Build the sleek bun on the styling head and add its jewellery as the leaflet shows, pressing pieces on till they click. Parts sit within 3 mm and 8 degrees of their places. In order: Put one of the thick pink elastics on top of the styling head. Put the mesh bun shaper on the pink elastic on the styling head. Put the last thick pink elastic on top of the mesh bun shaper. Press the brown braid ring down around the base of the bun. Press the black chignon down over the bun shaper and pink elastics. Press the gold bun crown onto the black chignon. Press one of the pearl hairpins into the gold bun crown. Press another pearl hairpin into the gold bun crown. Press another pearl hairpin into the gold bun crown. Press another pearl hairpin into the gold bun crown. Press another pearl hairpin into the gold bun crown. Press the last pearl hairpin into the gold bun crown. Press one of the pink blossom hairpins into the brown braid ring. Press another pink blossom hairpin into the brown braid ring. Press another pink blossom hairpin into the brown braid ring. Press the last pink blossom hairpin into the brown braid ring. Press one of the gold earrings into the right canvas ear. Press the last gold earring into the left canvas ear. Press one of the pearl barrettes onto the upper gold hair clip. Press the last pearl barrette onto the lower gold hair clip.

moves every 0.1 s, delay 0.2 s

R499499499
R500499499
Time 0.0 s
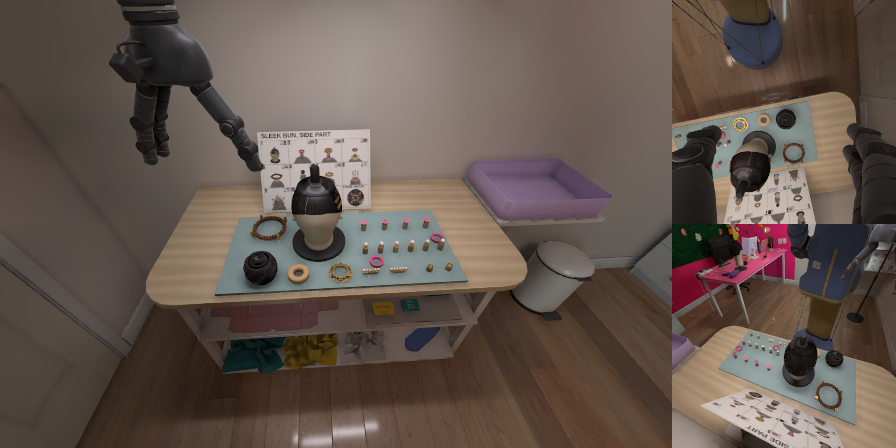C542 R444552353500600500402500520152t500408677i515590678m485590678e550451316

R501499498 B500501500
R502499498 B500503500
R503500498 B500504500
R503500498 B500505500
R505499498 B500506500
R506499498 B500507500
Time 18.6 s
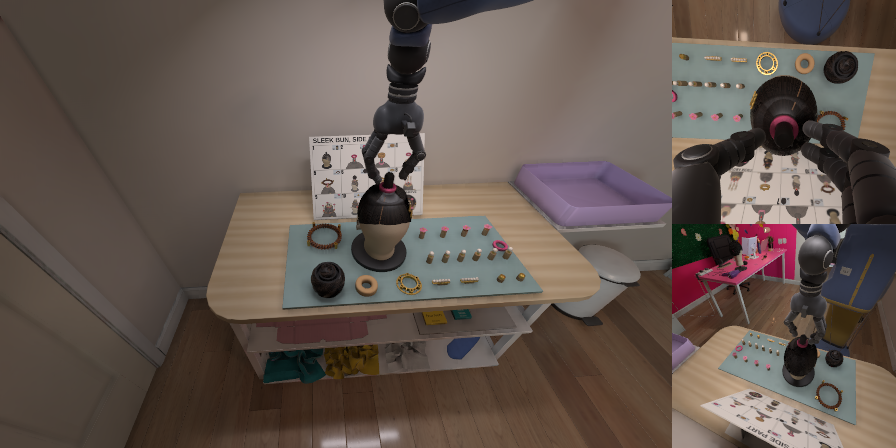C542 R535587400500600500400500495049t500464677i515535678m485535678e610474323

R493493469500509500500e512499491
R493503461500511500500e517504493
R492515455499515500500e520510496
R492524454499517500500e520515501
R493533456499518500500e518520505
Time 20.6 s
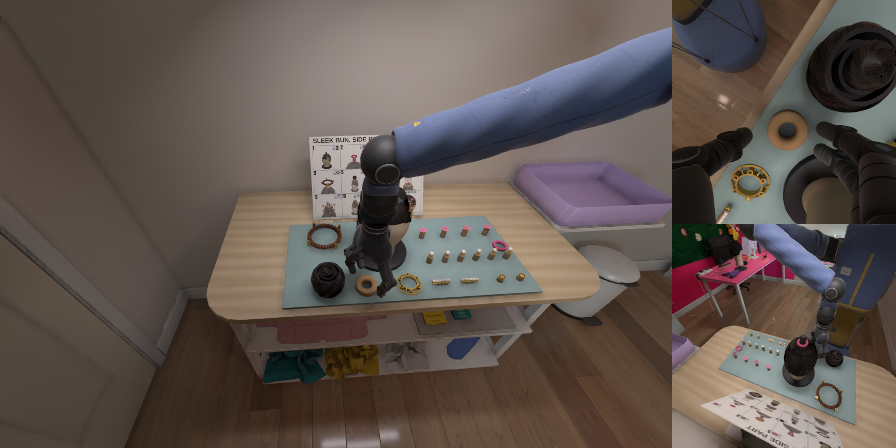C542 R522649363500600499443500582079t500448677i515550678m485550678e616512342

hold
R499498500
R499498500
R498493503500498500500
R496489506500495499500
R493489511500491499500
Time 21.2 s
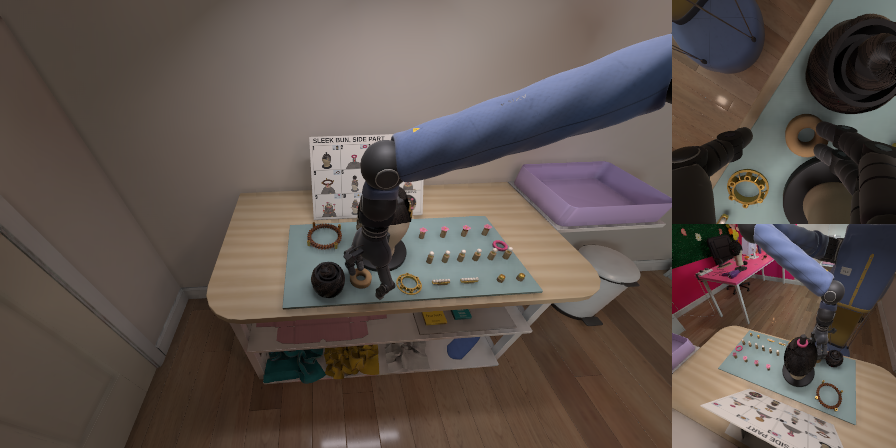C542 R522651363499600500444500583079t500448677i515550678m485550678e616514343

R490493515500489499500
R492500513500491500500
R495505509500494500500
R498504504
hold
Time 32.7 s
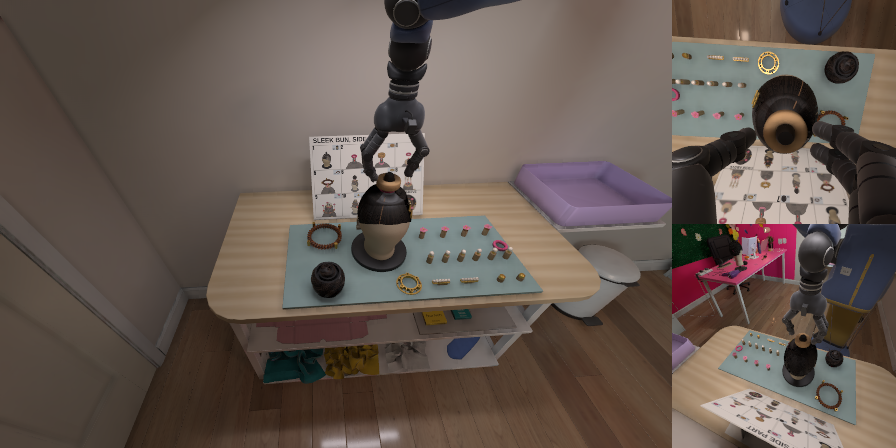C542 R535587401500600500400500494070t500453676i515545678m485546678e610473323

R524480500t500505500i500495500m500495500e511492487
R536488503i500495500m500495500e518498487
R544497506500500500500t500505500i500495500m500495500e522503488
R549506507t500503500i500496500m500496500e524507491
R551512507t500505499i500496499m500496500e525510493
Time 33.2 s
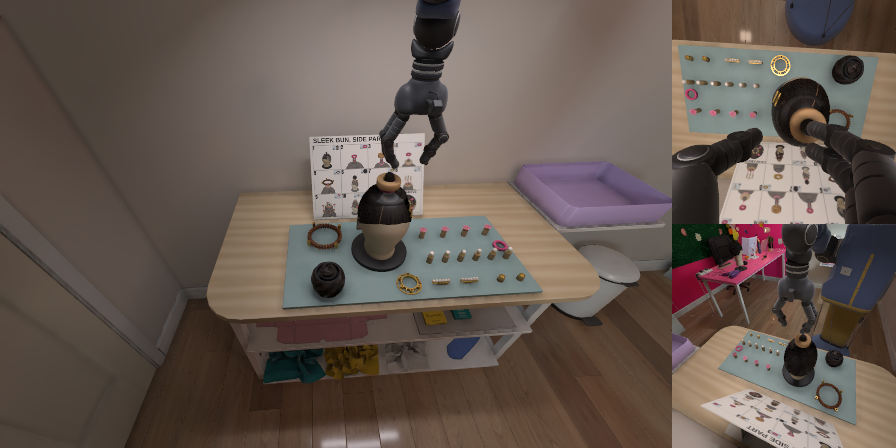C542 R548578402500600500400500494054t500462677i515538678m485538678e615468317

R551518507t500501500i500498500m500498500e525513495
R549522507e523516497
R548524507e522517498
R547525507t500499500e521518498
R545527506e521519499
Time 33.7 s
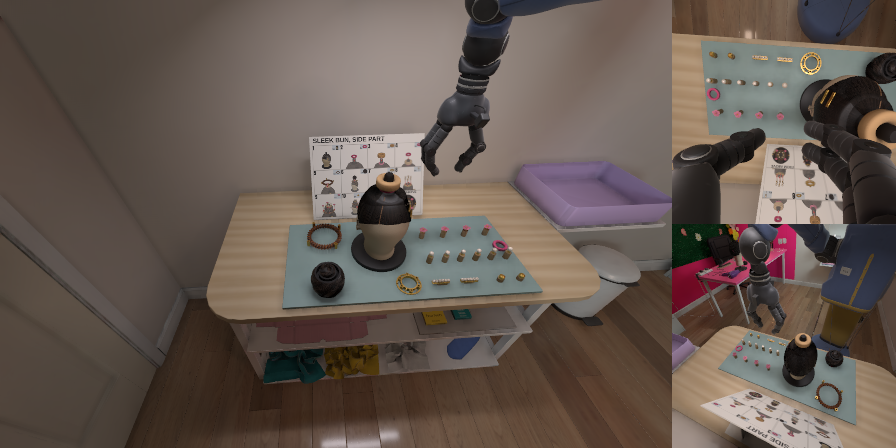C542 R575587406500600500400500493047t500465676i515534678m485535678e628473312

R545530505e522523500
R545531505e528533502
R544532504500500500500e528536501
R543534502e523530500
R541535501e520527499
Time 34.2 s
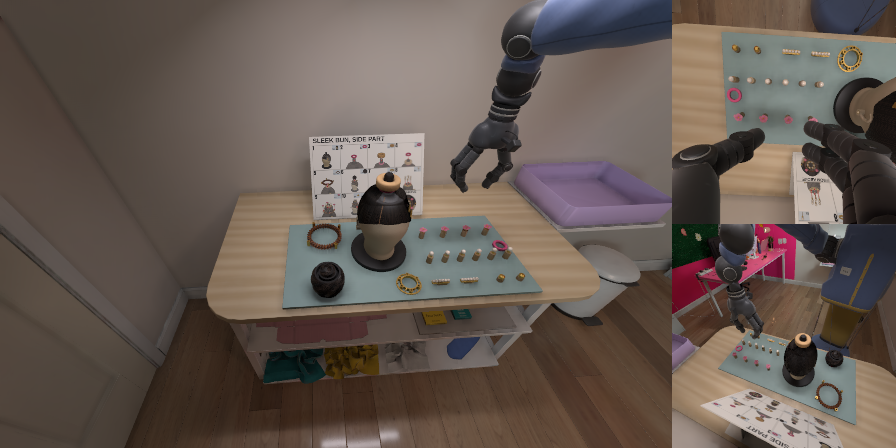C542 R599603409499600500400499493048t500464676i515534678m485535678e640485311

R539535500e525536499
R539537498e525538498
R538540495e522535497
R535540493e523538495
R529540491e522539495
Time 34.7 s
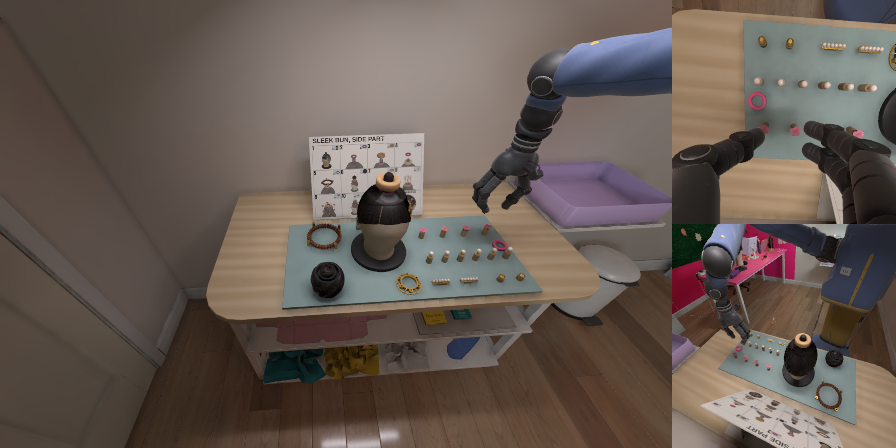C542 R621623410499600499400499493048t500464676i515534678m485535678e653501310

R524539490e518533495
R517535490e514528496
R510531491e513531497
R504526494e509528500
R501520497
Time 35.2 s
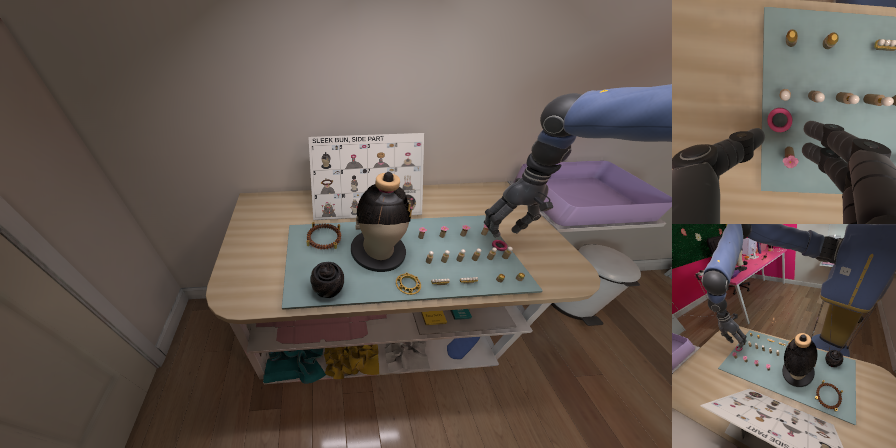C542 R635644405499600499400499493048t500464676i515534678m485535678e662517306

R500510499
hold
hold
hold
hold
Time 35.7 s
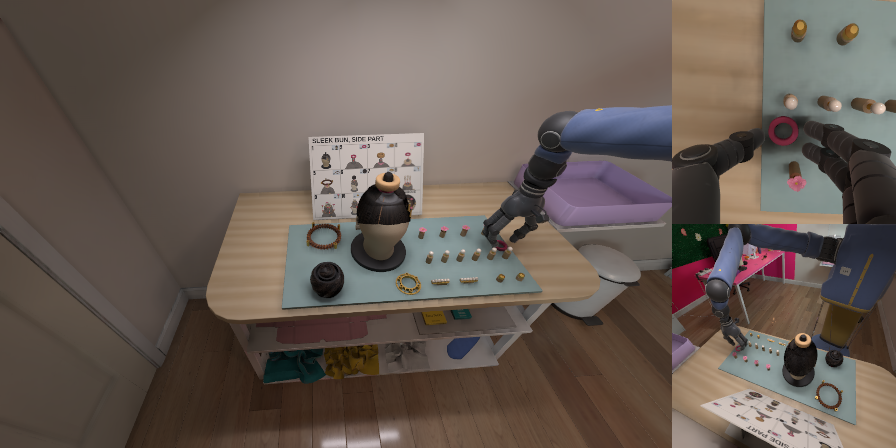C542 R636651404499600500400499493048t500464676i515534678m485535678e665525306

hold
R499500499
R499502499
R499503500
R499503500
R499504499
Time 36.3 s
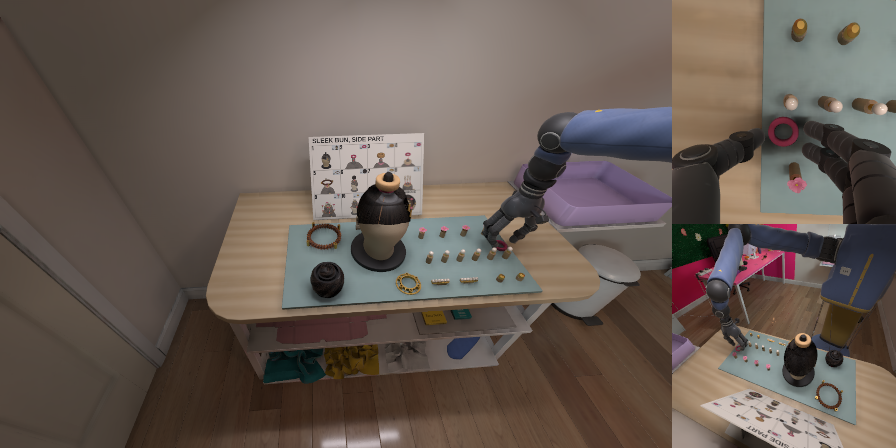C542 R636652404500600500400499493048t500464676i515534678m485535678e665525306

R500504499
R500504499
R499503499
R499503499
R499503500
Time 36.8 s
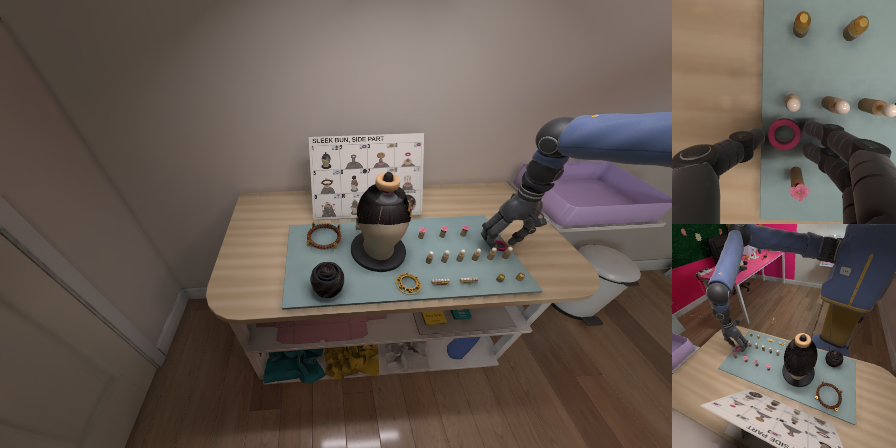C542 R636655405500600500400499493048t500464676i515534678m485535678e665527307

R499504500
R499498499
hold
Ri500501500
hold
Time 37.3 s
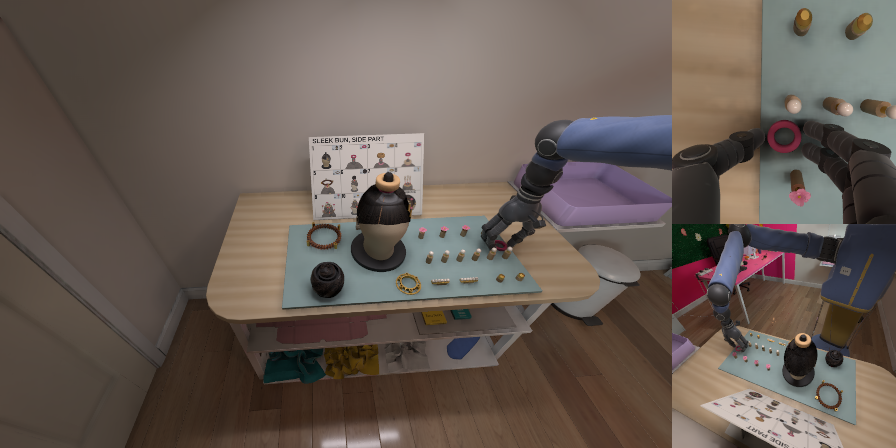C542 R636656405499600500400499493048t500464676i515534678m485535678e665528307

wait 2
Rt500501500i500499500m500499500
Rt500505500i500496500m500496500
hold
Rt500505500i500496500m500496500
Rt500504500i500496500m500496500
Rt500504500i500496500m500496500
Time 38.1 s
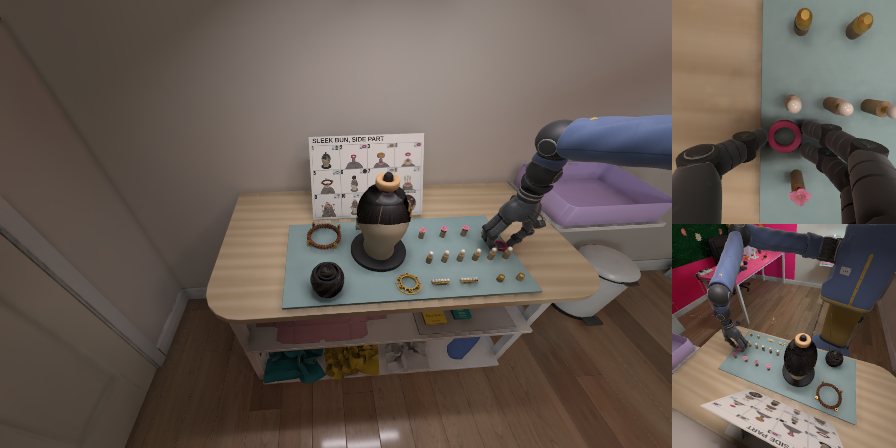C542 R636656404499600500400499493040t500468676i515531678m485531678e665528307

Rt500501500i500496500m500496500
Rt500499500i500496500m500501500
Rt500502500i500499500m500499500
Rt500507498i500497499m500496499
Rm500496499
Rt500507498m500496499
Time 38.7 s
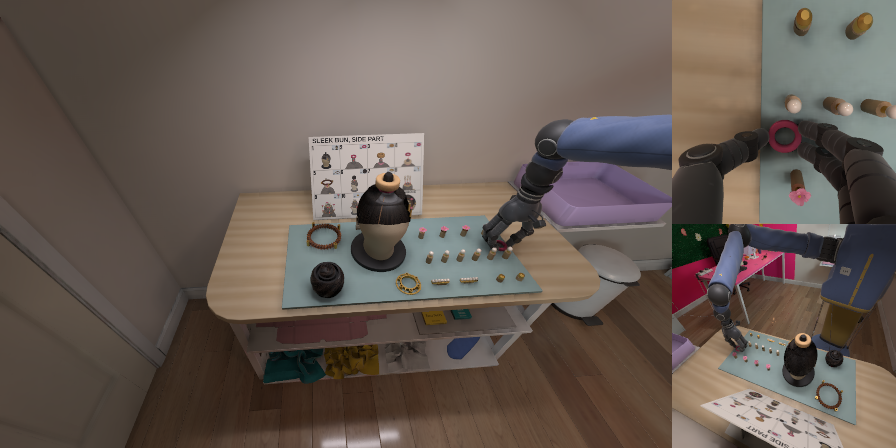C542 R636656404500600500400500493035t500470677i515527678m485528678e665528307

Rt500508498i500496499m500496499
Ri500495499m500495499
Rt500509498
Rt500510497i500494498
R498490500t500511497m500494499
R497479500t500512496i500494498
R492467501t500511497i500493498m500493498
R484460502t500510497i500492498m500492498
R475456504500500499500e489479506
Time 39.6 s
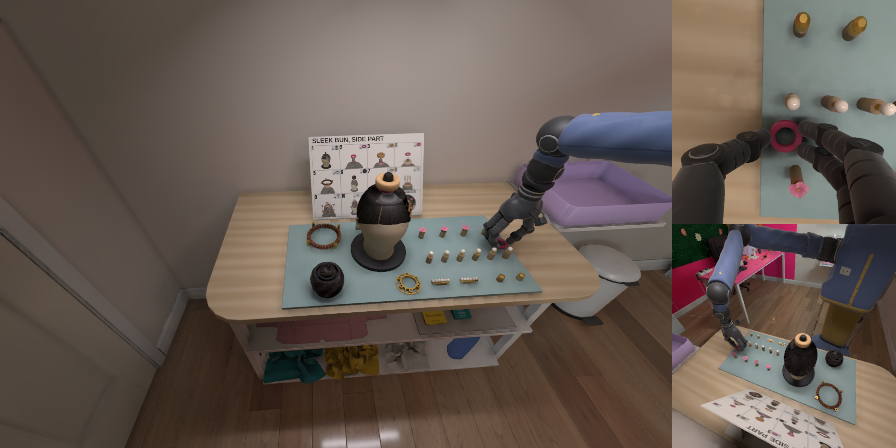C542 R636653405500600500400500493032t500473676i515527678m485528678e665526306

R468454505e485477509
R463455505e484478510
R461457504e483480511
R460457502e481475510
R459459501e476467509
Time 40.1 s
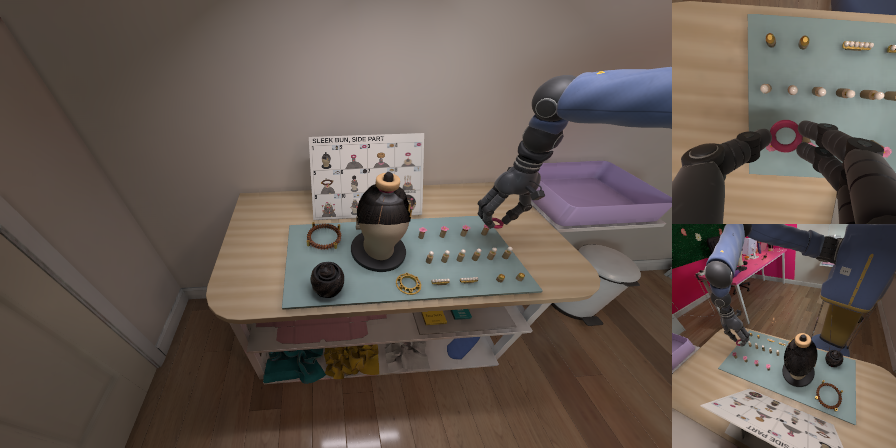C542 R623631407500600501400500493032t500473676i515527678m485528678e660515308

R459458500e475467508
R457459499e478474508
R457460498e475470507
R457460497e472466505
R456461496e473471505
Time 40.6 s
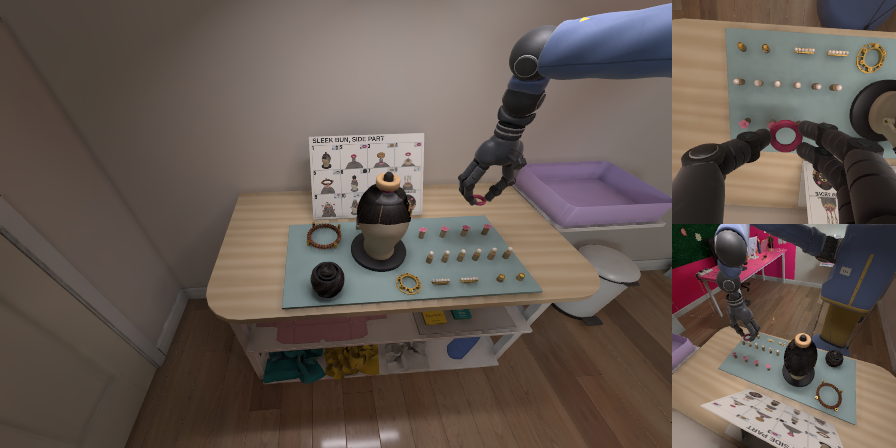C542 R602610408501600501400501493032t500473676i515527678m485528678e650499311

R455462495e475475504
R455463494e470469502
R454464493e470470501
R452466492e473478504
R451468492e475484506
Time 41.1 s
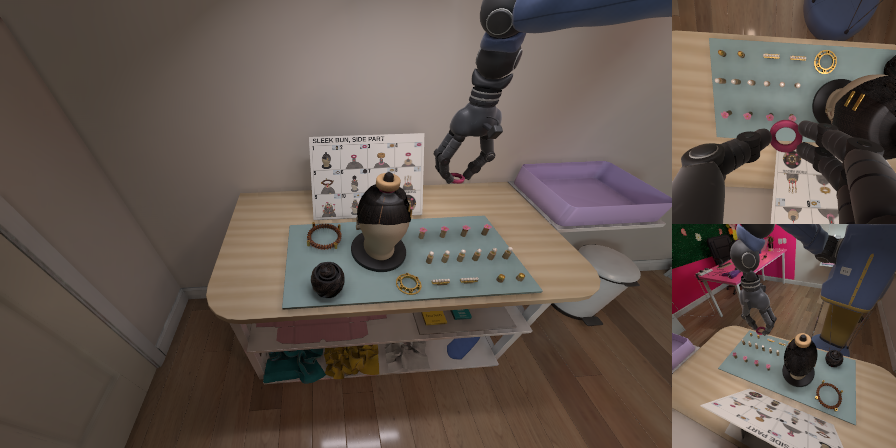C542 R579590406500600501400501493032t500473676i515527678m485528678e635481312

R450473492e468477503
R448476491e464475502
R449483492e468484506
R452492493e475495511
R460504496
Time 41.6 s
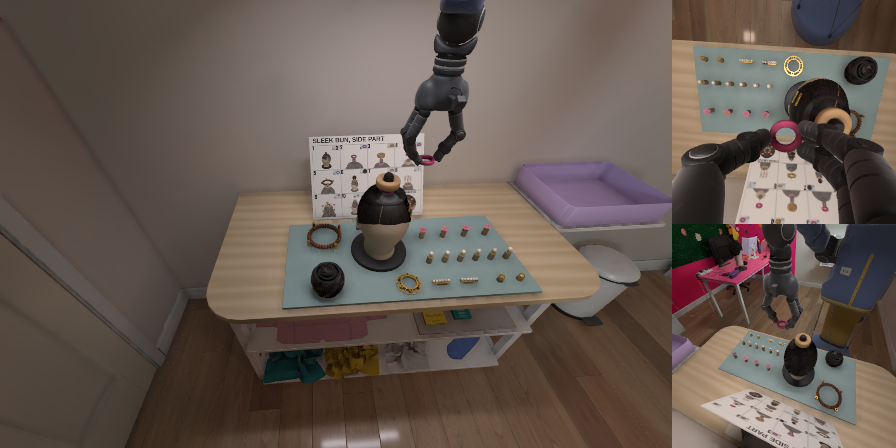C542 R554575402501600500400501493032t500473676i515527678m485528678e618467313

R469512498
R479517499
R488518499
R494512499
R498504499
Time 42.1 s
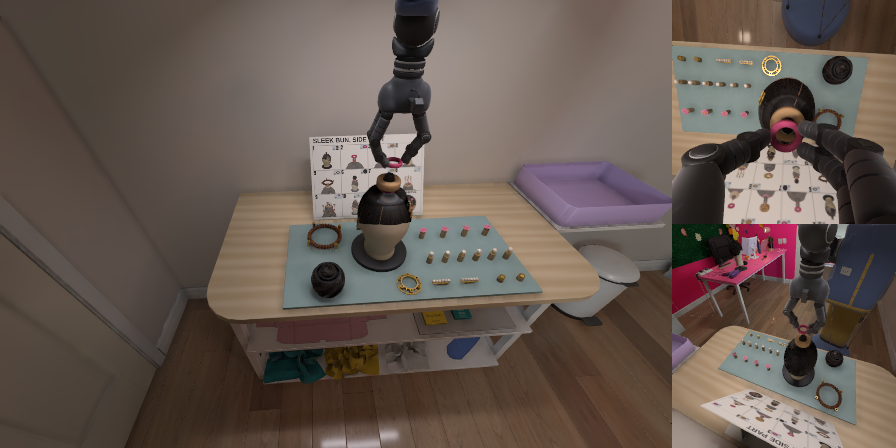C542 R536578400501600500400501493032t500473676i515527678m485528678e609468319

hold
hold
R499503500
R500508501
R501511500
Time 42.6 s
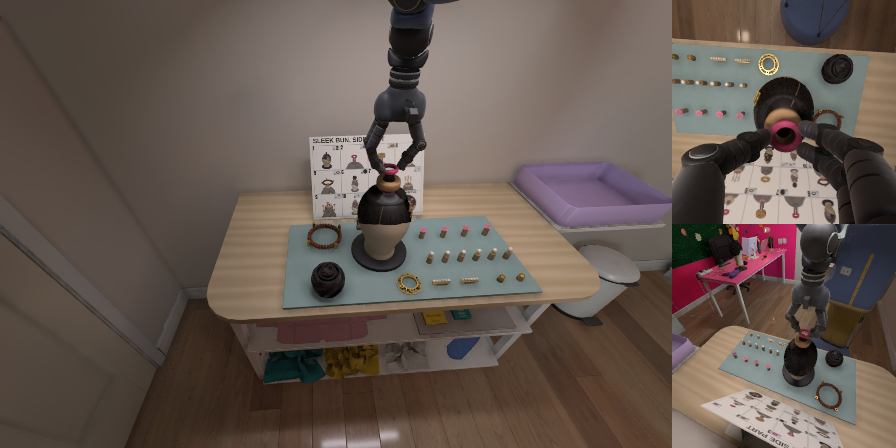C542 R535581400500600500400500493032t500473676i515527678m485528678e609470321

R500510500
R499508499e501505503
R498507499e500504503
Rt500507498i500493498
Rt500505499i500495499m500495498
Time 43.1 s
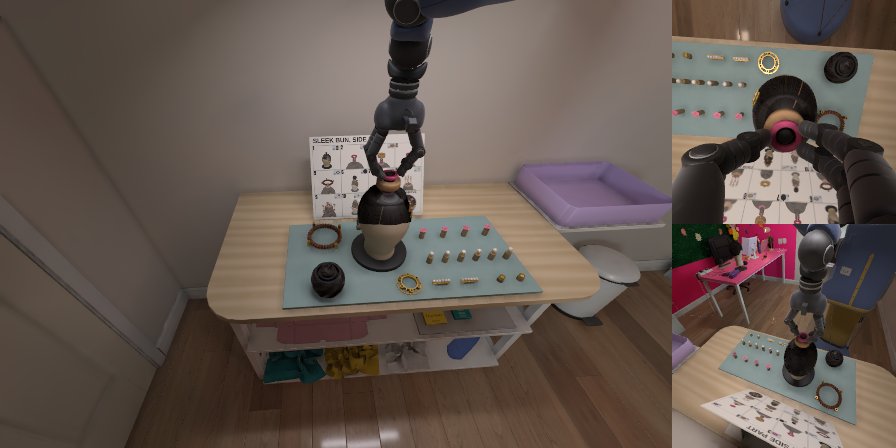C542 R535587401500600500400500493032t500473676i515527678m485527678e610473323

hold
R499500499
hold
Rt500505499i500497500m500497500
Rt500502500i500499500m500499500
Rt500499500i500501500m500501500
Rt500498500i500502500m500502500
Rt500497500i500503500m500503500
R499500499t500496500i500504500m500504500
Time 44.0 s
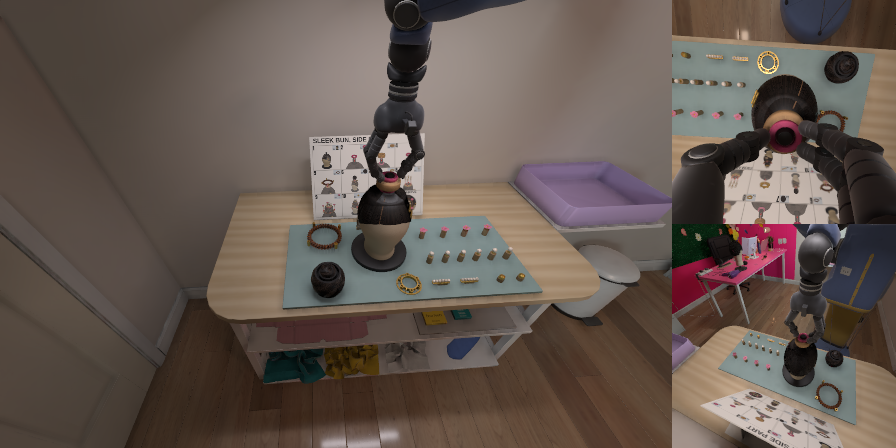C542 R535588401500600500400500493034t500471677i515528678m485528678e610473323

Ri500504500
Ri500503500m500501500
Rt500498500
Rm500501500
hold
hold
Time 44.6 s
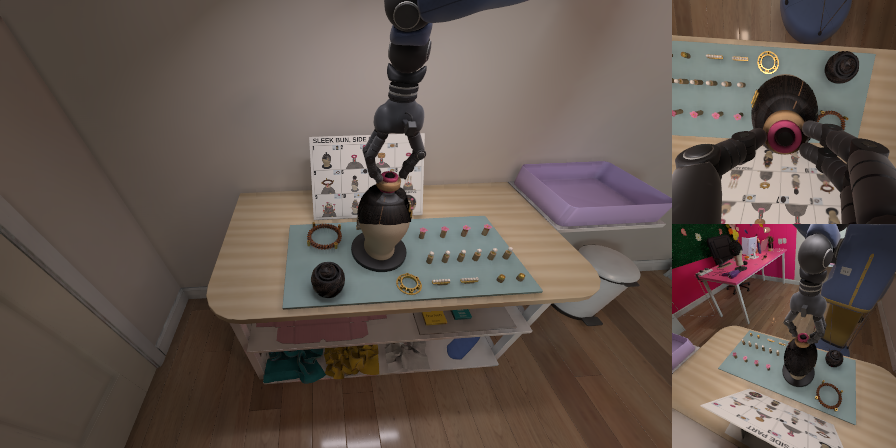C542 R535588401500600500400500493044t500465677i515533678m485532678e610473323

R499498499
R499493499
R499487499
R498484499
R498484499
R498490499
hold
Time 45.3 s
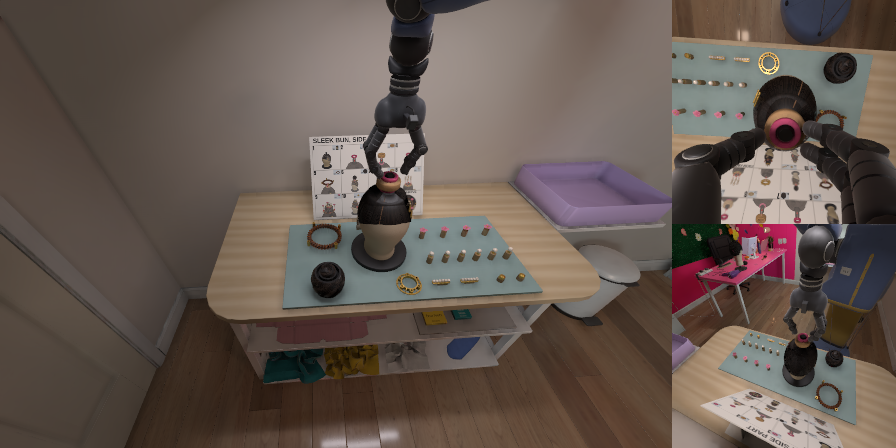C542 R535583401500600500400500493045t500465677i515533678m485532678e610471321

hold
R497489501t500496500i500504500m500505501
R493479502t500488500i500513500m500513501
R485477504500501500500t500480500i500520500m500520500e484490499
R478482507t500476500i500525500m500525500
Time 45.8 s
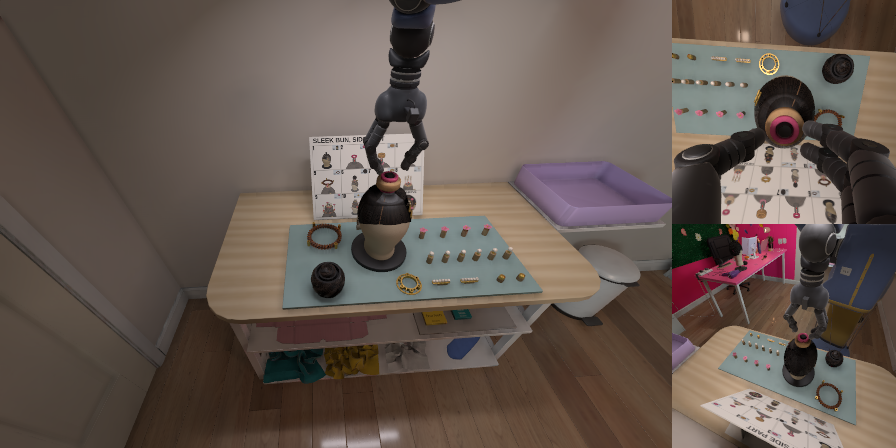C542 R535580401500600500400500493046t500464677i515533678m485533678e609470321

R469490512500502500500t500474500i500527500m500527500
R462500515500502500500t500477500i500524500m500524500
R458512517500503499500t500485499m500515499
R456521517501503500500i500507499e463516525
R457529515501503500500
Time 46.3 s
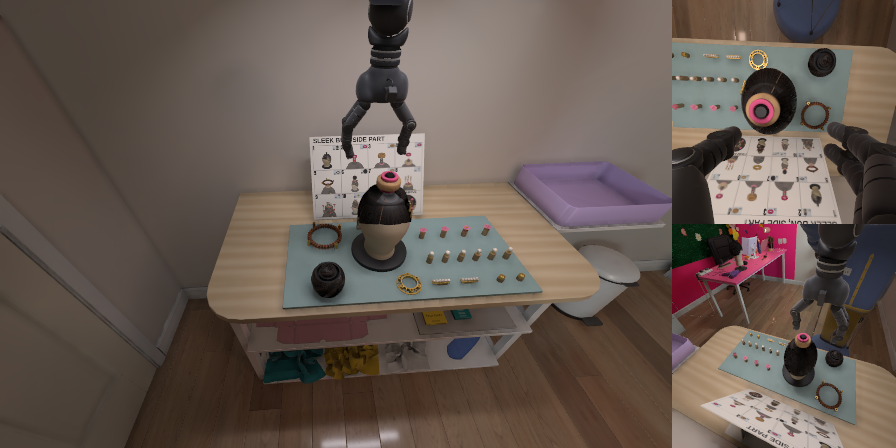C542 R523574406500600500400500496116t500430677i515568679m485568679e597467325

R461534513501503500500
R466539511501503500500
R469543509501504501500
R474546508501504501500e482532523
R477548505501503500500
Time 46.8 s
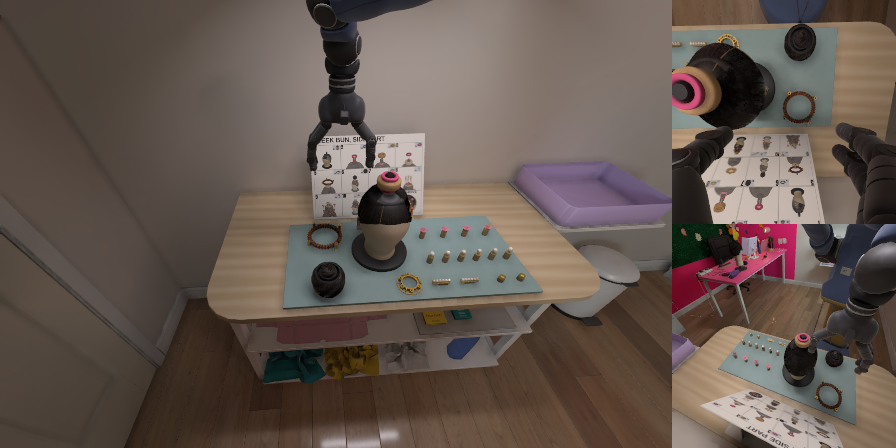C542 R502590414501600499400501502129t500423676i515575678m485575678e579478337

R481550503501503500500
R485552501501503501500
R491553500501503501500e497536517
R495554497501503500500e497535515
R498550495501503500500e499532513
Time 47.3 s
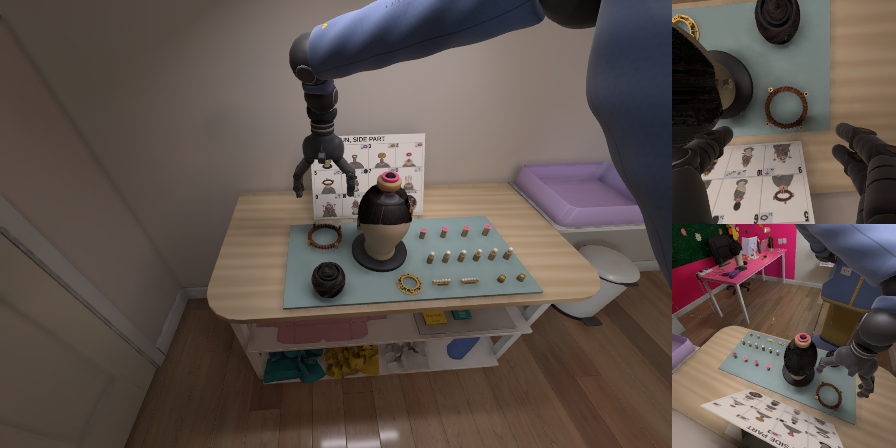C542 R491616417501600500400501508130t500423676i515575678m485575678e571495348

R500547495501503500500
R501540496
R502535496500501501500
R502526497500501501500
R501520498
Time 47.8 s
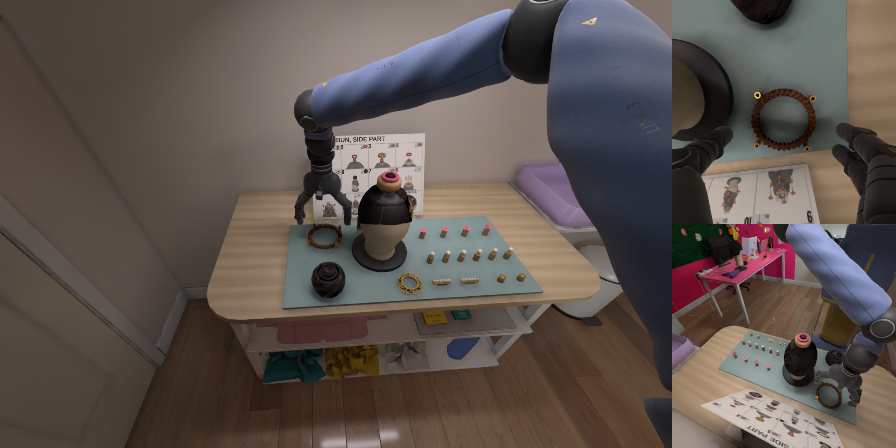C542 R490642416501600500401501513130t500423676i515575678m485575678e571511354

R499510499
hold
hold
hold
hold
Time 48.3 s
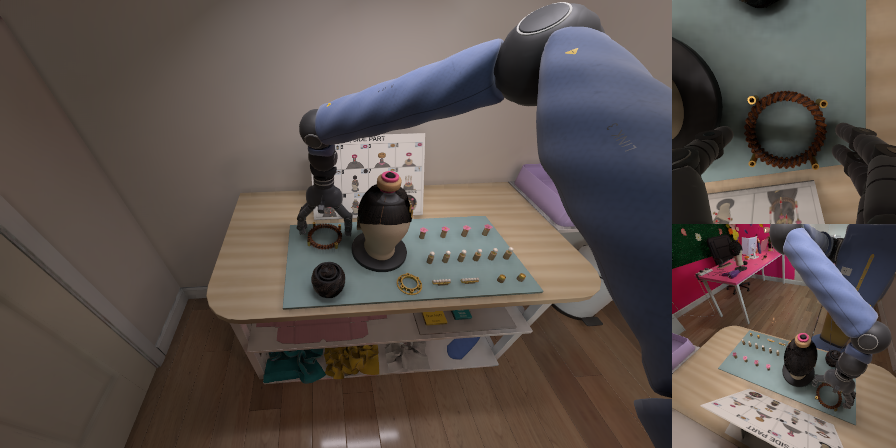C542 R491651415500600500401500514130t500423676i515575678m485575678e572518356

R499501500
R498503500e494502501
R498505499e495502501
R498505499e496505502
R500505499501500499500e497506502
R500505500e497507502
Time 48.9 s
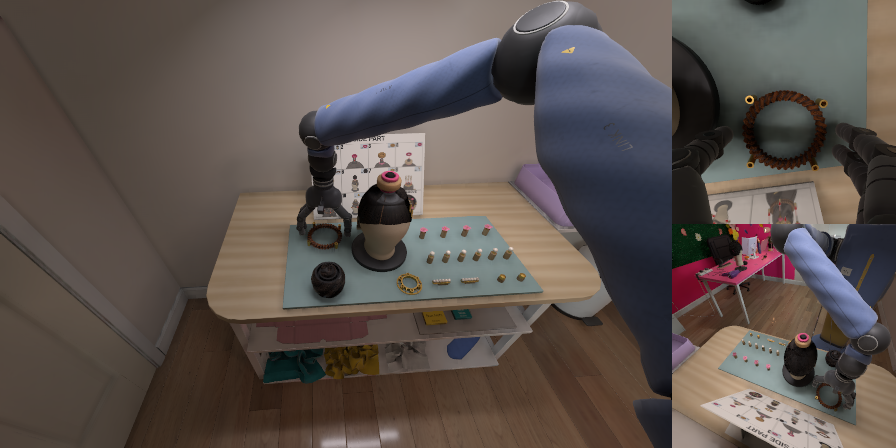C542 R491652415500600500401500514130t500423676i515575678m485575678e571517356

R499505500
R499505499
R499505499
R499505499
R499505499
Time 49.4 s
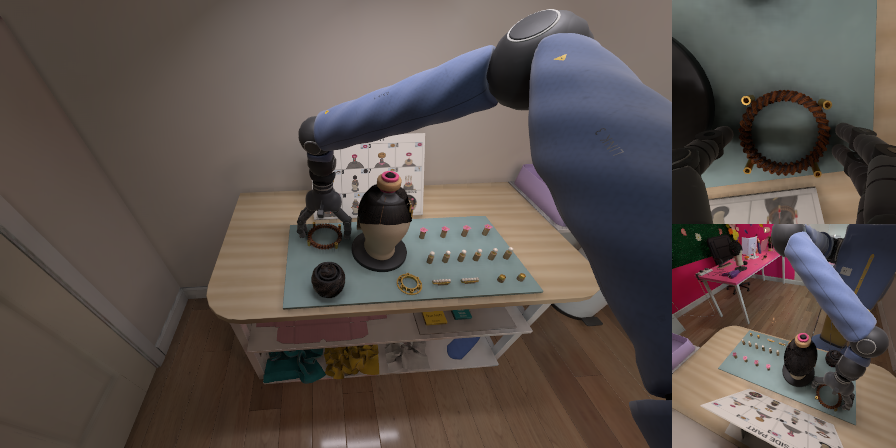C542 R491655415500600501401500514130t500423676i515575678m485575678e570519357

R499499499
hold
hold
hold
hold
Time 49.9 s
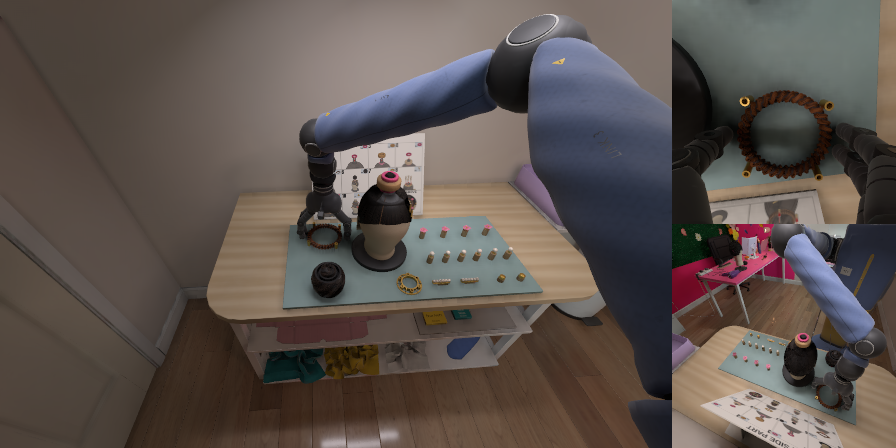C542 R491657416500600501401500514130t500423676i515576678m485575678e570520357

hold
Rt500504500i500497500m500497500
Rt500507500i500494500m500494500
Rt500506500
R500499499t500503500i500494500m500494500
Ri500493500m500494500
Rt500501500i500493500m500494500
Rt500497500i500498500m500498500
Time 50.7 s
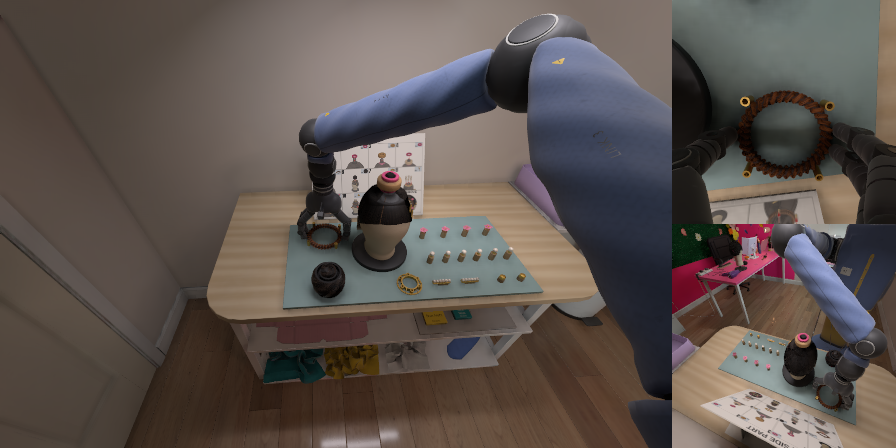C542 R491657415500600501401500514118t500429676i515570677m485570678e571520357

Rt500509501i500492501m500492501
Rt500523502i500483502m500483502
Rt500535500i500474501m500474501
hold
Rt500535498i500472499m500472499
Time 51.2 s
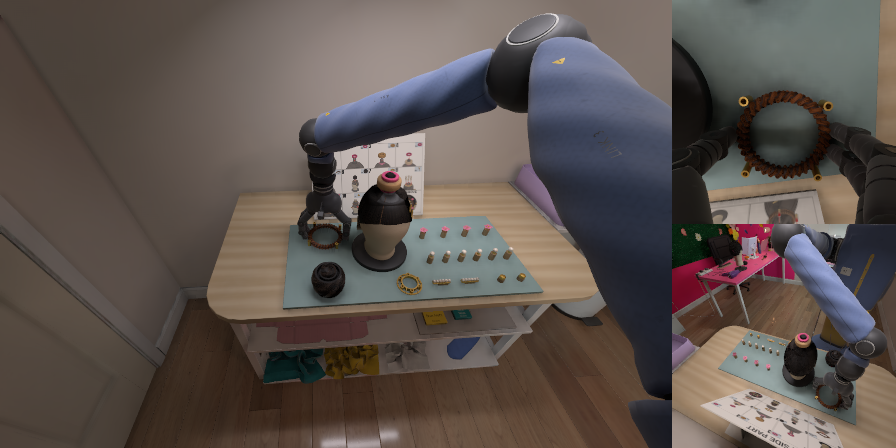C542 R491656415500600501401500514113t500430677i515566678m485566678e571520357

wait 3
R499488499
R499476499500499500500
R499461500
R500453499499498500500e500471491
R501446499499498500500
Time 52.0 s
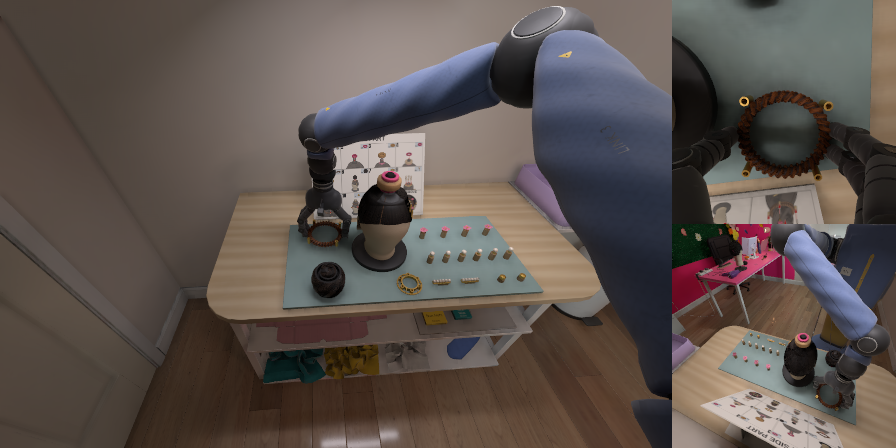C542 R491650415500600501401500513111t500431677i515565678m485565678e572515355

R503444498500497499500
R505444498500497499500
R507444497499497500500e504467485
R511443497499497500500e506466483
R513444495499496500500e508468483
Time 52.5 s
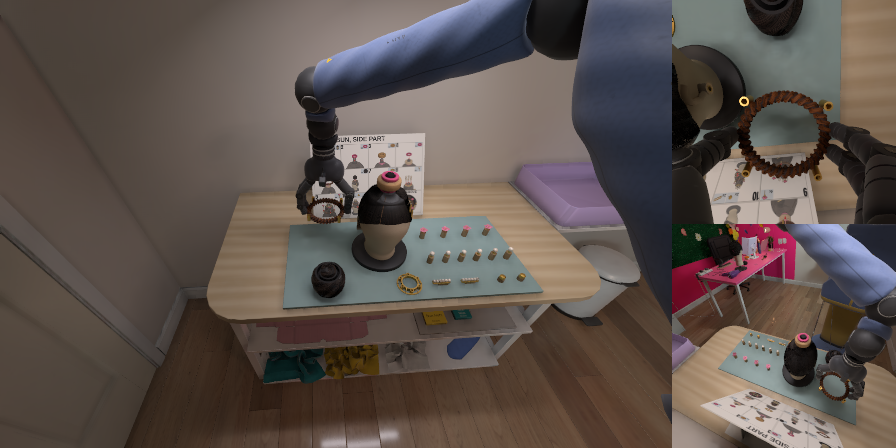C542 R493622415500600501400500508111t500431677i515565678m485565678e575496348

R517445494499496500500e511469482
R520448493499497499500e512470481
R524450492499497499500e515471479
R529452490499497499500e519474478
R535458488499496500500e524476477
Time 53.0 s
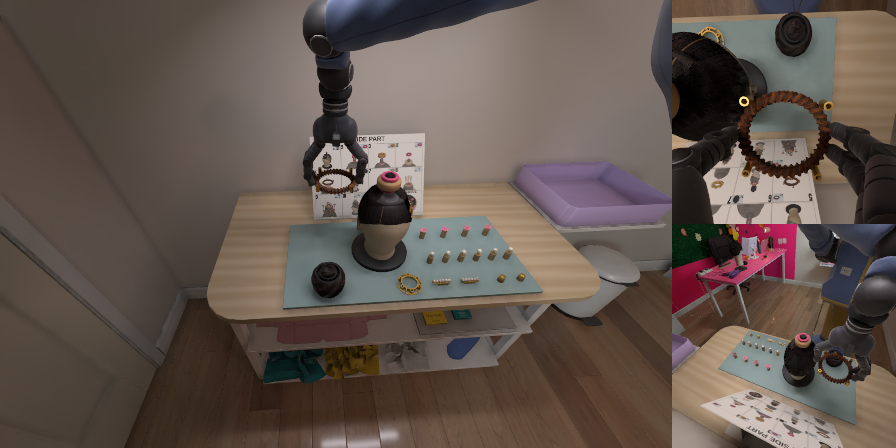C542 R501597413500600500400500502111t500431677i515565678m485565678e581482339

R540464486499496500500e528478476
R543474485e531485478
R541486485500498499500e531492482
R538499486500498499500e530498486
R531509488499498499500
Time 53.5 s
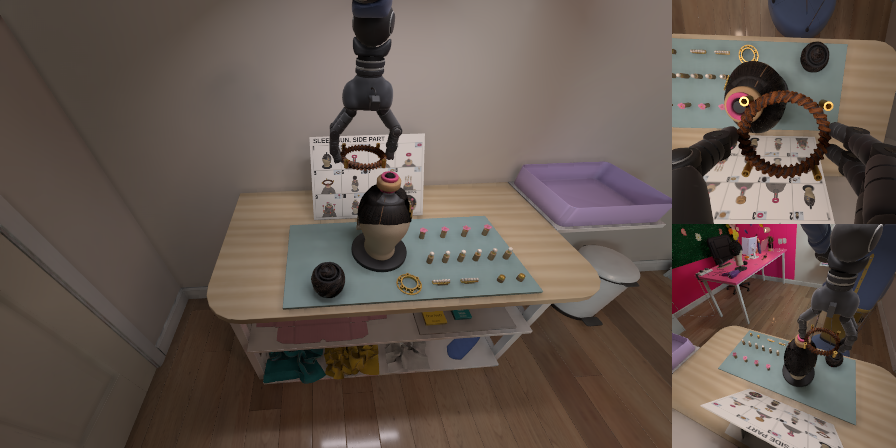C542 R520577407499600500400499496111t500431677i515565678m485565678e595469326

R521518491
R513523493
R505526496500499500500
R501528498
R499524499e502513509
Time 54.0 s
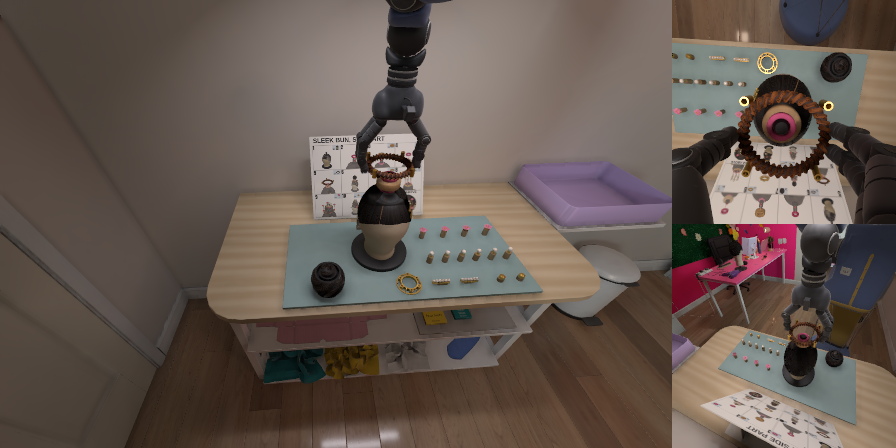C542 R534582402500600500400500494111t500431677i515565678m485565678e608471322

R498518499
R498508499
hold
hold
hold
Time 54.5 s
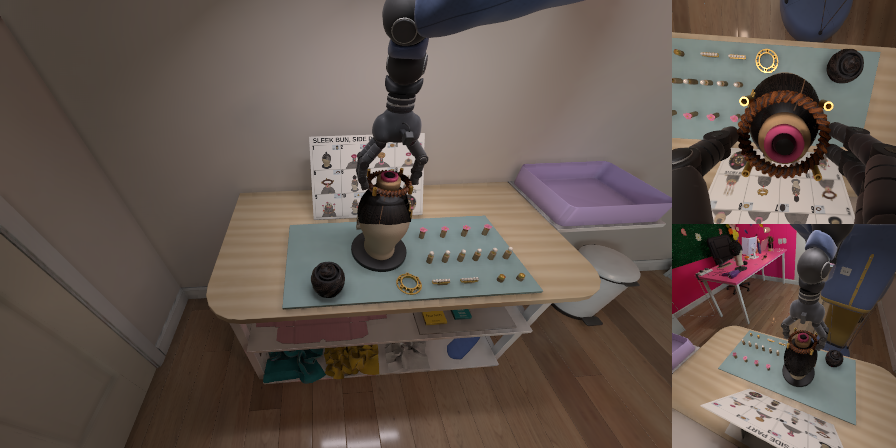C542 R535594401500600499400500493111t500431677i515565678m485565678e610476325

R499500498
R498502498
R498503498
R498503499
R499503499
R499504499
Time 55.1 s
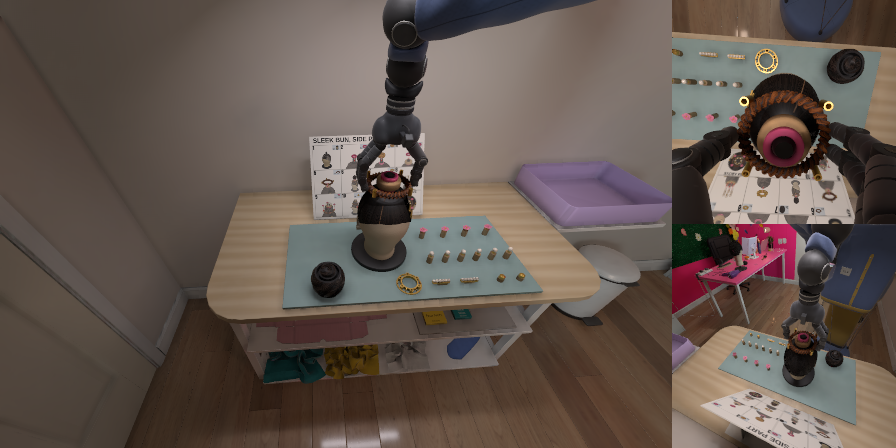C542 R535595401500600500400500493112t500431677i515565678m485565678e611477326

R499504499
R499503499
R499503499
R499503499
R499503499
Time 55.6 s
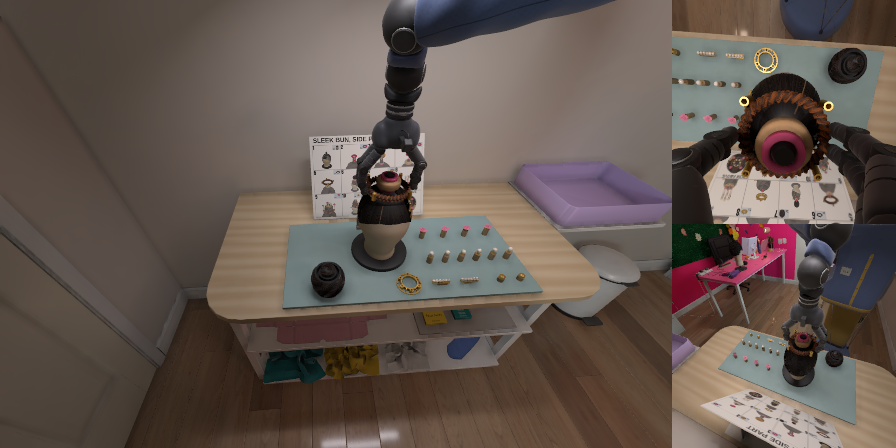C542 R535597401500600500400500493112t500431677i515565678m485565678e611478327

R499503499
R499504499500501500500
R499506499
R499507499500500500500
R499509499
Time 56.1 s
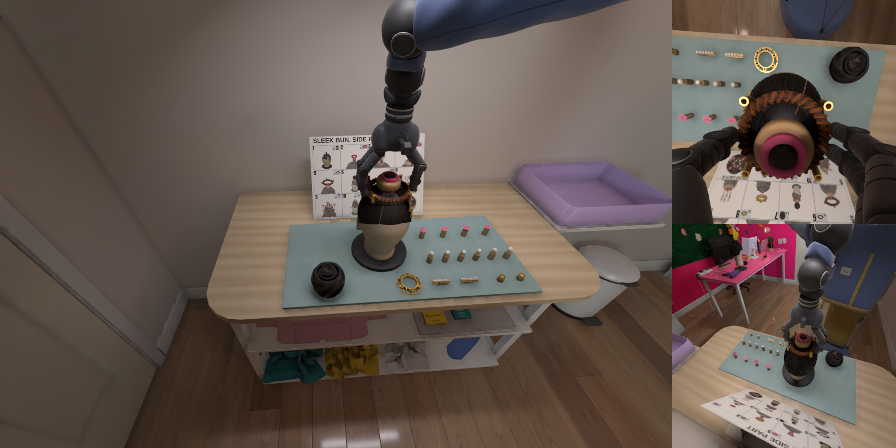C542 R535599401500600500400500493111t500431677i515565678m485565678e611479327

R499510499
R500511499
R499499500500500500500
R499499499
hold
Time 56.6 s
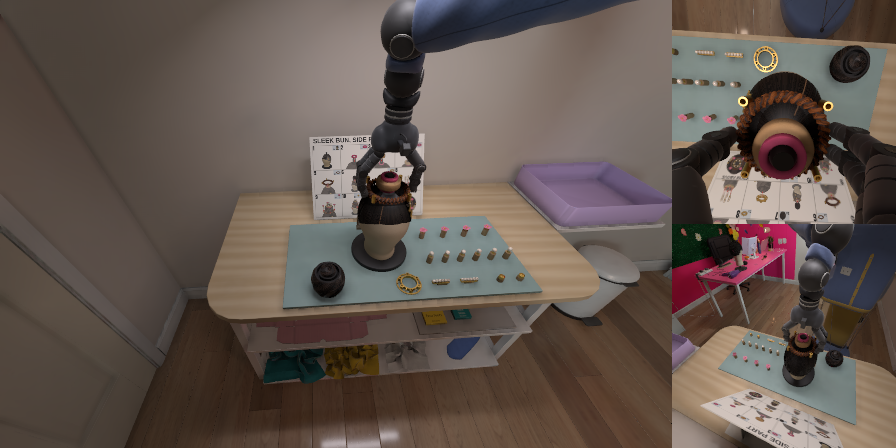C541 R535599401501600500400501493111t500430676i515565678m485564678e611480328

hold
hold
hold
R499499499
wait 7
Rt500533500i500474500m500474500
Rt500516501i500488501m500488501
Rt500499500i500501500m500500501
Rt500498500i500501500m500501500
Rt500497500i500502500m500502500
